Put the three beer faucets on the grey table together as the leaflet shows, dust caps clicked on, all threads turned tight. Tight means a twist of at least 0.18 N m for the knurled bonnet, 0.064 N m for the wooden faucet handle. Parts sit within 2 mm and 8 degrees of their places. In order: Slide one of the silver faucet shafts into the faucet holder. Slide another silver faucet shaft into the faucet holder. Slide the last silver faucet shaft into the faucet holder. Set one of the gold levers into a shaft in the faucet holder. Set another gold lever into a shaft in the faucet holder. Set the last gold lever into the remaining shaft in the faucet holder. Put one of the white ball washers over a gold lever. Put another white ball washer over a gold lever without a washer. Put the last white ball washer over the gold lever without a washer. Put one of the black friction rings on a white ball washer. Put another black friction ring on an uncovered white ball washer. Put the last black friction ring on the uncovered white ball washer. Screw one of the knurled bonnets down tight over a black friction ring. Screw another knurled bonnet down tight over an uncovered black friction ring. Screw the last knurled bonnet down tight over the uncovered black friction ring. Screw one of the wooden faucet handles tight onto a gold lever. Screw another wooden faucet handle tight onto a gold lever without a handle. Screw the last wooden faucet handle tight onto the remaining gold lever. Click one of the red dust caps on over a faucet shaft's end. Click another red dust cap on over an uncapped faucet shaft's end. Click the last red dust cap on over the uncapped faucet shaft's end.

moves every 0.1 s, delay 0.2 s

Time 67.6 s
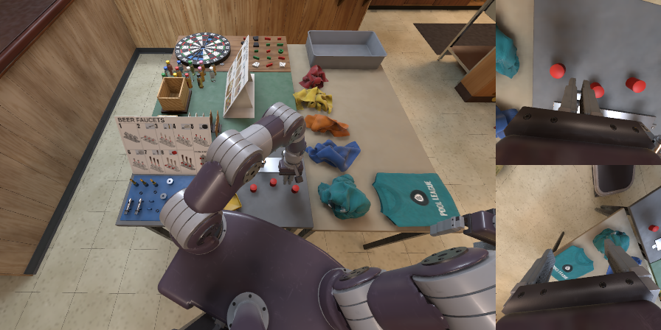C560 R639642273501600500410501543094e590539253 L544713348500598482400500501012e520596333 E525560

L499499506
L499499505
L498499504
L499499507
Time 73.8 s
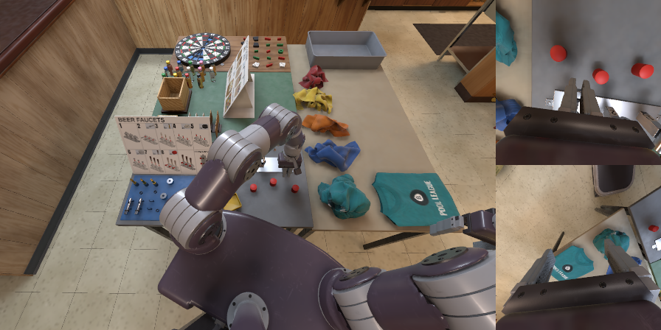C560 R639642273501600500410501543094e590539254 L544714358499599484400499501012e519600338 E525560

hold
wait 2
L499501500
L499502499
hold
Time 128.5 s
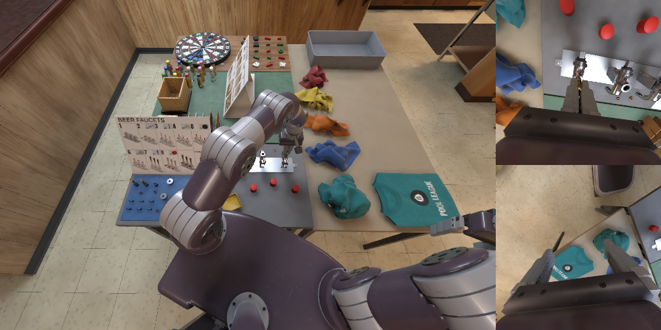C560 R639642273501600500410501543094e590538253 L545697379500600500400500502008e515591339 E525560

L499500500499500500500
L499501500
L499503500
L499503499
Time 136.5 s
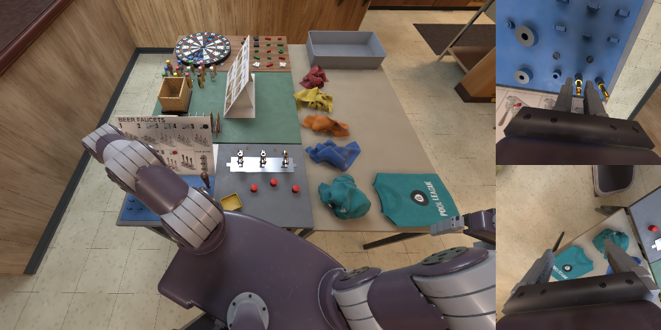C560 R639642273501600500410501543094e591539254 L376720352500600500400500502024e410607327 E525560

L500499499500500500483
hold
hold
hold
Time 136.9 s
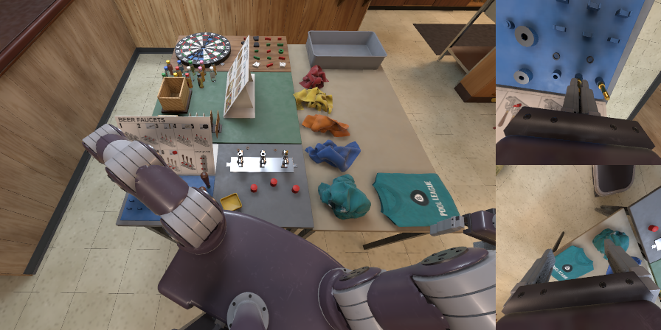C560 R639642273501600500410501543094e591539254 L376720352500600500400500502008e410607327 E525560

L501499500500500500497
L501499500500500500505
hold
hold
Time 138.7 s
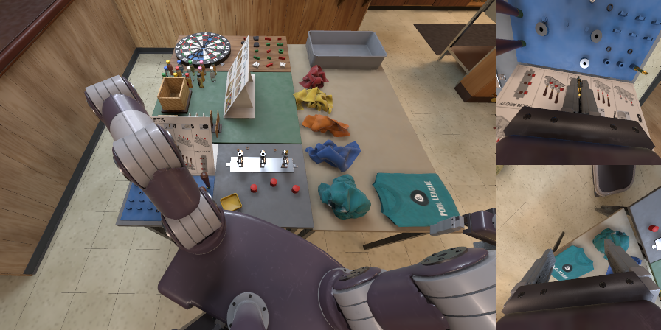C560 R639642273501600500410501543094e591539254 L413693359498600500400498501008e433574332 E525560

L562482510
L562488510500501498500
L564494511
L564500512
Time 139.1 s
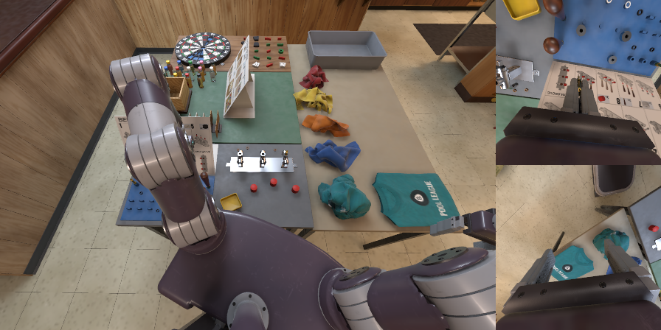C560 R639642273501600500410501543094e590539254 L439683363498600500400498501008e451564333 E525560

L563504514
L562507516
L562508517501500498500
L560508516
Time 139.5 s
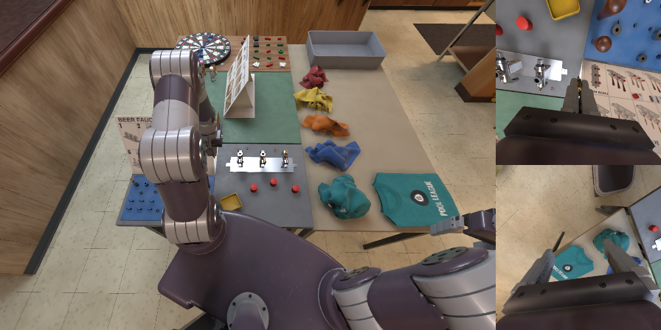C560 R639642273501600500410501543094e590539254 L466683369498600500400498502008e468564337 E525560

L554508514
L547507512
L537505510
L527503508
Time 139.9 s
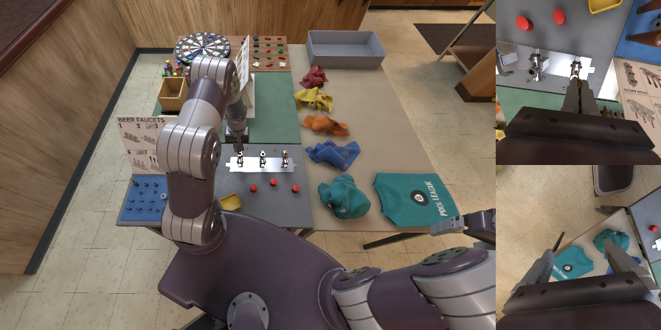C560 R639642273501600500410501543094e590539253 L492687376499600500400498502008e484570340 E525560

L517502504
L509501502
hold
L500500500
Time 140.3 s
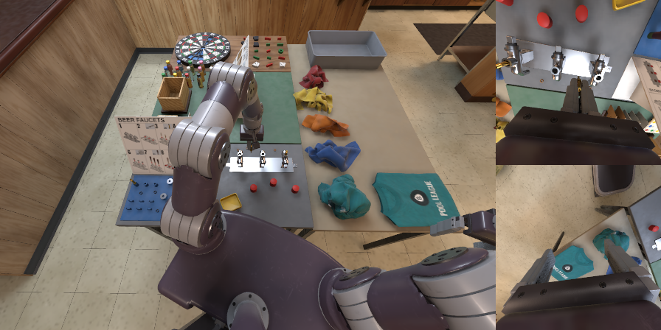C560 R639642273501600500410501543094e590538253 L504689380499600500400499502008e491574341 E525560

hold
hold
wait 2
L498499499
L497499499
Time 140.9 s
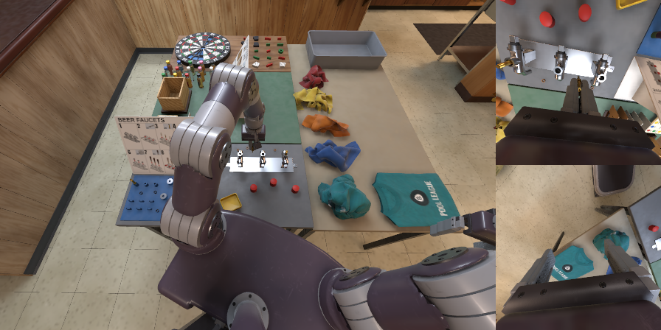C560 R639642273501600500410501543094e590539253 L505689380499600500400499502008e492575342 E525560

hold
hold
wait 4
L509501499
L519503499
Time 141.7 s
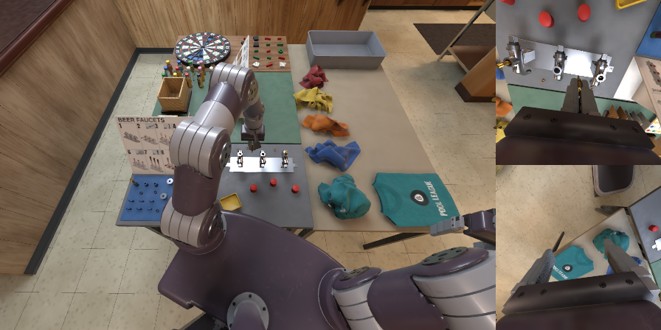C560 R639642273501600500410501543094e590539253 L505689380499600500400499502008e492575342 E525560

L525504499
L527505499500500499500
L519509500
L509513499
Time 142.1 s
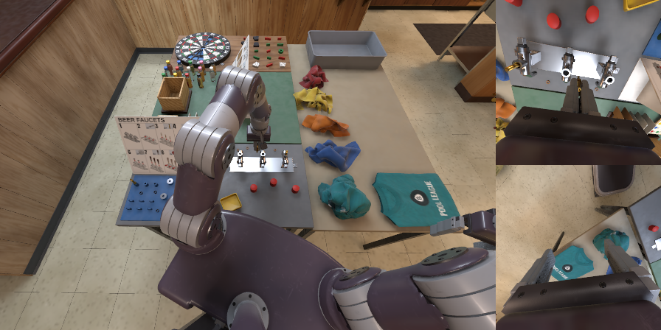C560 R639642273501600500410501543094e590539253 L512690380499600500400499502008e496577341 E525560

L502512499
L500509500500500499500
L499504500
hold
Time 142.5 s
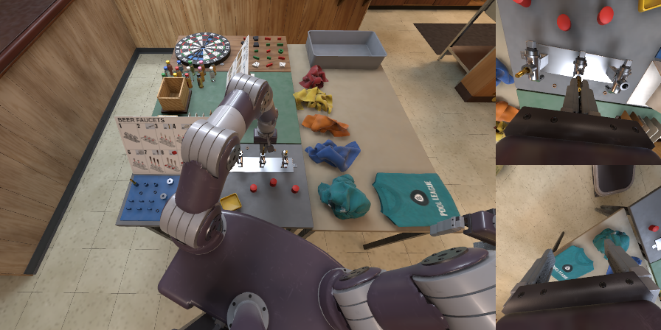C560 R639642273501600500410501543094e590538253 L518695380500600500400500502008e500582342 E525560

hold
hold
L499501499
L499503499
L499503499
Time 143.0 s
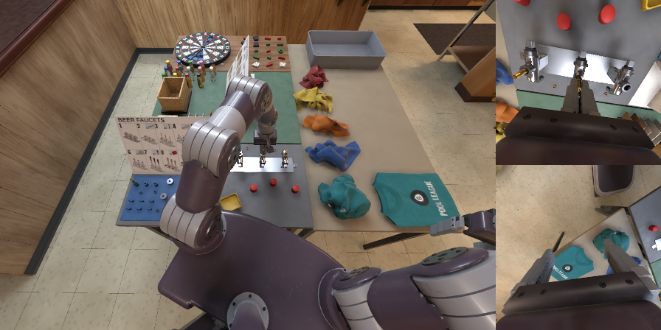C560 R639642273501600500410501543094e590538253 L518697380500600500400500502008e500583343 E525560

L499503499
L499503500
L499504499
L499504499
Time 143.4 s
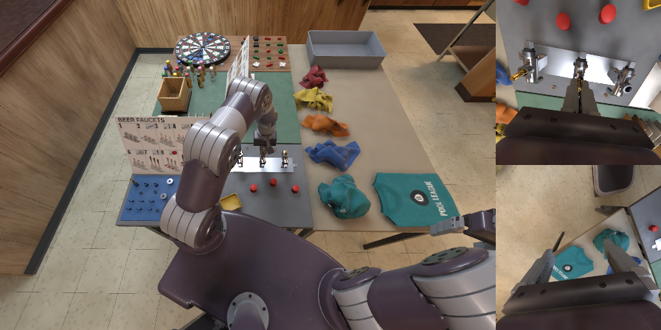C560 R639642273501600500410501543094e590539253 L518698380500600500400500502008e500584343 E525560

L499504499
L499503499
L499503500
L499503500
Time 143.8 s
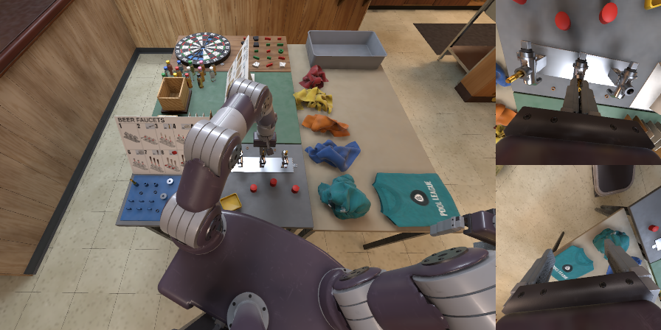C560 R639642273501600500410501543094e590538253 L518700380500600500400500502008e500586343 E525560

L500502499
L499501499
L499502499
hold
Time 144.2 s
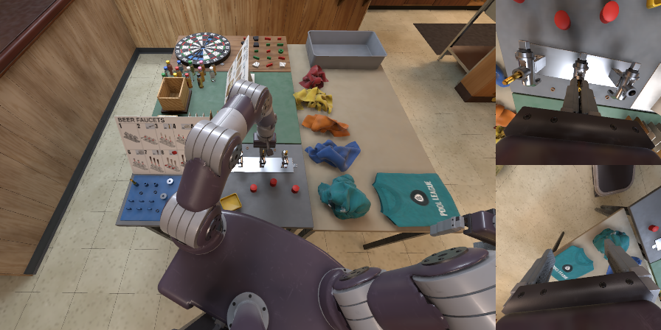C560 R639642273501600500410501543094e590538253 L518702380500600500400500502008e500587344 E525560

L499499499
hold
hold
hold
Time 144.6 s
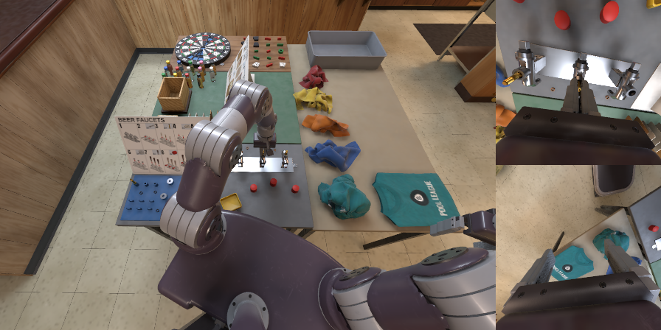C560 R639642273501600500410501543094e590539254 L518702380500600500400500502008e500587344 E525560

hold
hold
L499499499500500500520
hold
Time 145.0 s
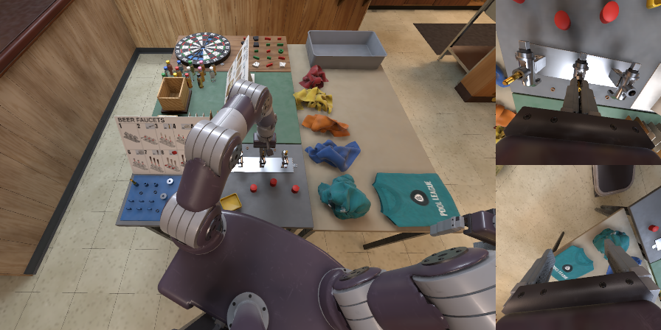C560 R639642273501600500410501543094e590539253 L518702380500600500400500502008e500587344 E525560

hold
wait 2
L499500500
hold
hold
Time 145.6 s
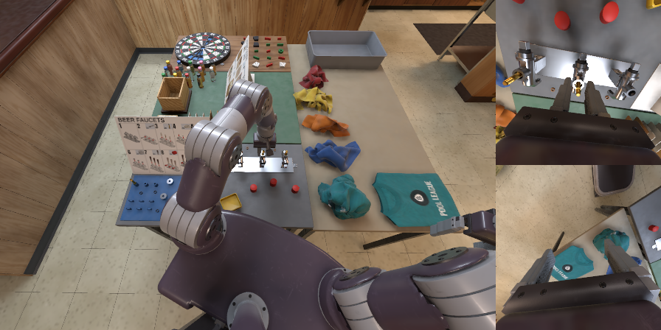C560 R639642273501600500410501543094e590538253 L518702380500600500400500502028e500587344 E525560

L499487497
L497476494500500500507
L484474491
L469478489
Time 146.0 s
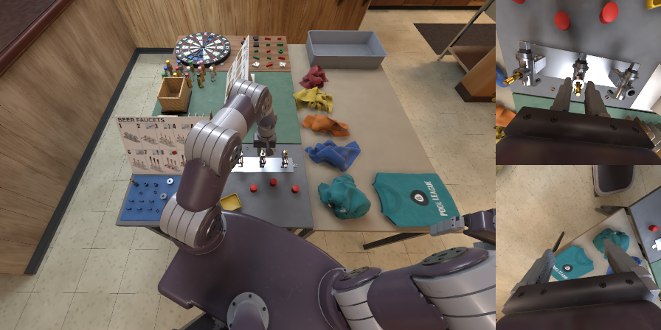C560 R639642273501600500410501543094e590539253 L518700379500600500400500502028e500585343 E525560

L453487489
L442495489
L438499488
L436499487
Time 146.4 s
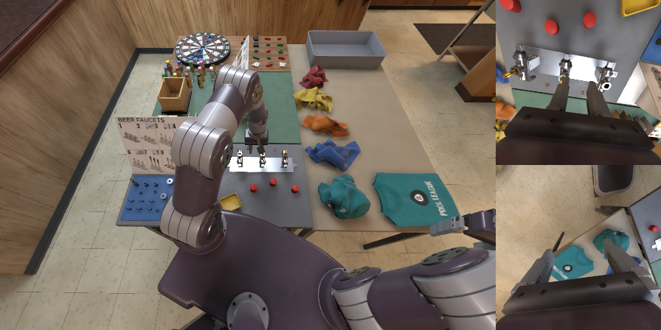C560 R639642273501600500410501543094e590539254 L505691376501600501400501502035e492574341 E525560

L437498486
L437498486
L437499487
L436500487
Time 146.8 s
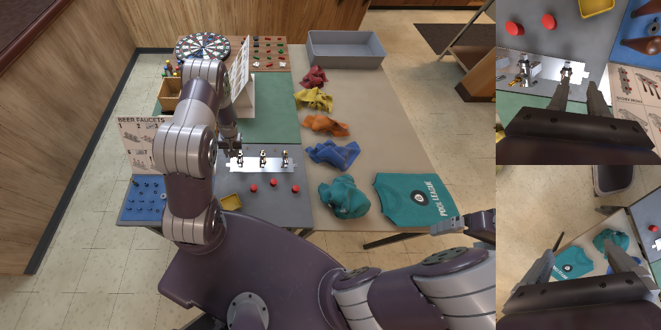C560 R639642273501600500410501543094e590539253 L479690370501600500400501502035e476570340 E525560

L436502488500500502500
L437504489
L438505489
L438507489
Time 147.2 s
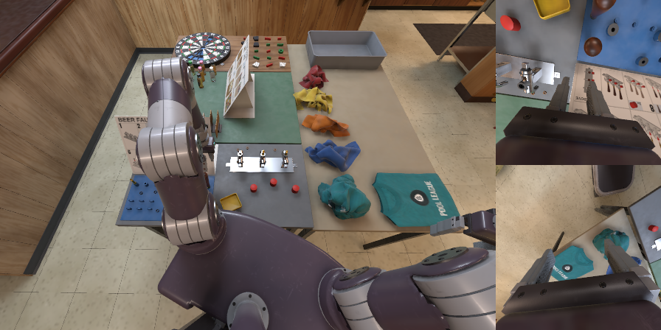C560 R639642273501600500410501543094e591539254 L452691366501600500400501502035e457569338 E525560

L437509489
L437511489
L438512489
L437512490
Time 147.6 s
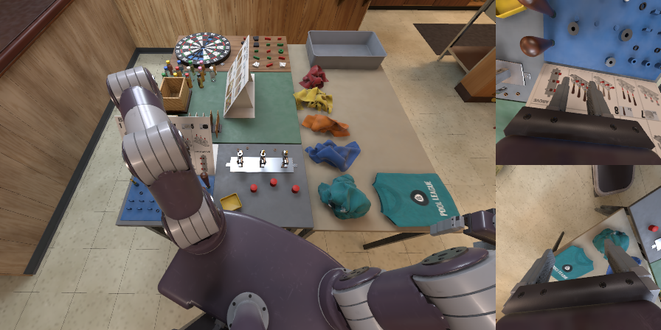C560 R639642273501600500410501543094e591539254 L426694362501600500400501502035e439574335 E525560

L438512489
L438512489
L440512490
L443511490499500502500
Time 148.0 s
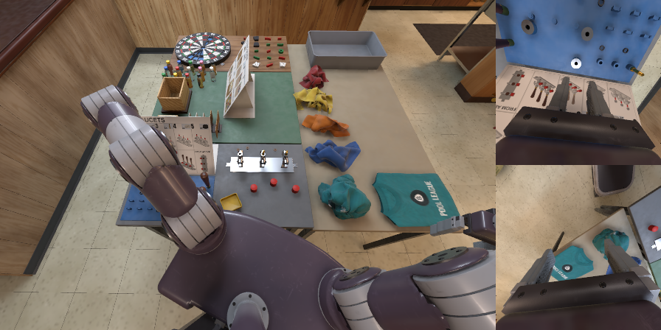C560 R639642273501600500410501543094e591539254 L400700358502600500400502502035e423583331 E525560

L450510491
L459508492
L468506494
L477504496
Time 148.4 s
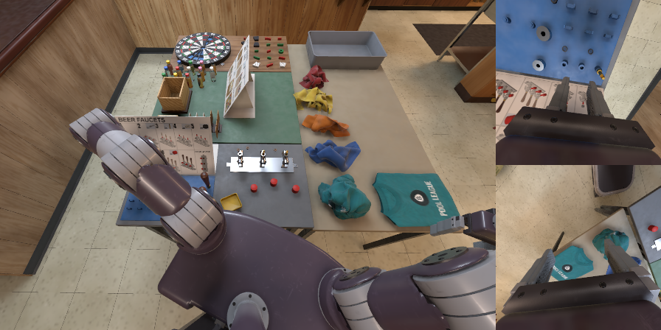C560 R639642273501600500410501543094e591539254 L376705354501600500400501502035e412595326 E525560

L486502497
L494500498
hold
L499499499
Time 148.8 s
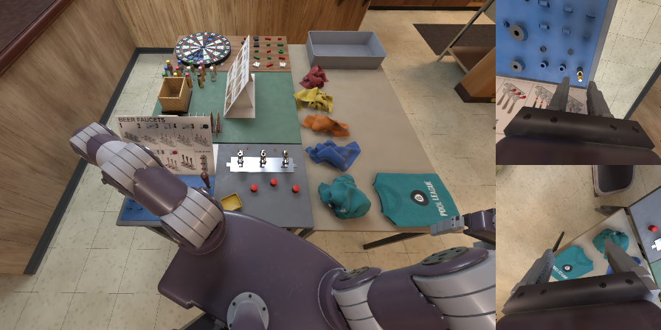C560 R639642273501600500410501543094e591539254 L365707353501600500400501502035e407603324 E525560

hold
hold
hold
hold
L502498499
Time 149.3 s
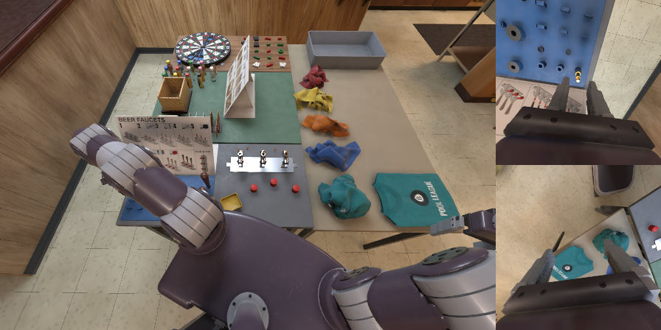C560 R639642273501600500410501543094e591539254 L364707352500600500400500502035e407603324 E525560

hold
L502499500
hold
L501499499
hold
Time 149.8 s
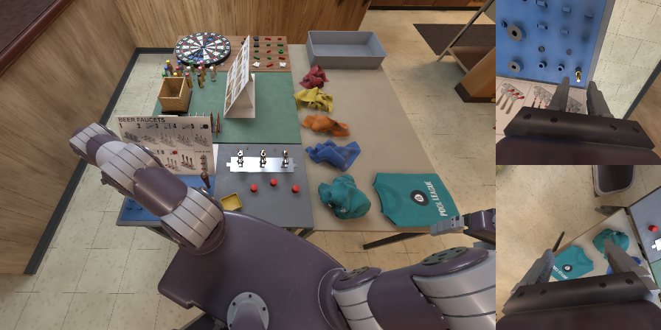C560 R639642273501600500410501543094e591539254 L365707353500600500400500502035e407603324 E525560

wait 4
L500509499501500500489
L500519500
L500523500
L500522500
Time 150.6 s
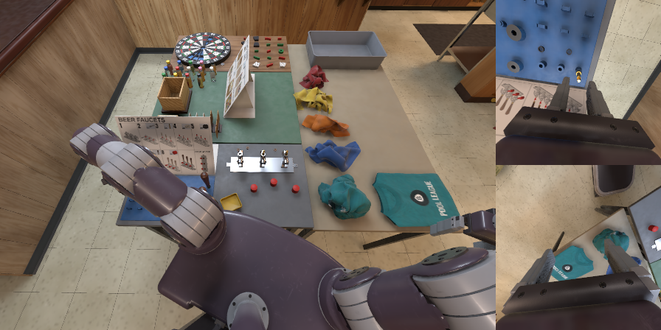C560 R639642273501600500410501543094e591539254 L365709353500600500400500502023e407604324 E525560

L500517500
L500510500
hold
hold
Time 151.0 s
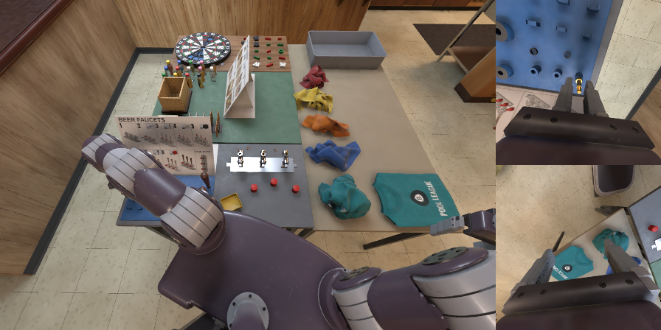C560 R639642273501600500410501543094e591539254 L365718353501600500400501502024e407614324 E525560

hold
L501499499500500500483
hold
hold
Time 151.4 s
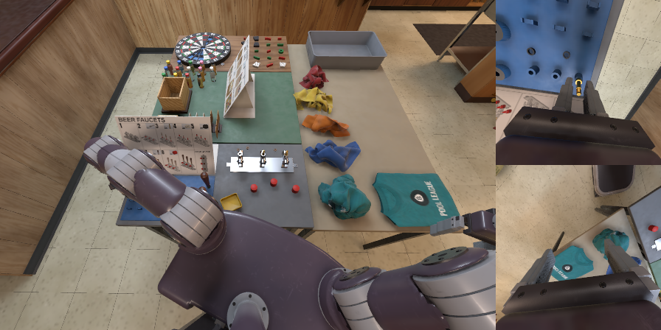C560 R639642273501600500410501543094e591539254 L364720353500600500400500502024e406615324 E525560

hold
L500499499
L500499499500500500497
hold
